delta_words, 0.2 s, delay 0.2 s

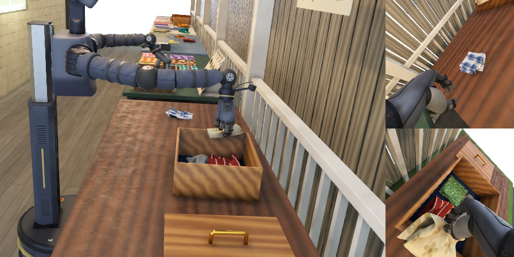R 178 540 1514, -2 94 34, 5 35 -94, 0, tips 14 36 125, 24 49 125, 7 51 126, -10 43 56, -22 42 51. L -140 500 2340, -1 100 0, -91 -1 41, 21, tips 16 -29 124, 23 -65 125, 7 -65 125, -10 -40 66, -21 -39 60. Base. Camera 686, 3 33 94, 100 -8 0

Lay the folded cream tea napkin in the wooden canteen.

R right 1 down 17 near 11 tipaway 0t503519492i497491496m499490495r500500500l501499500 L right 0 open 1i500500500m500500500l500500500
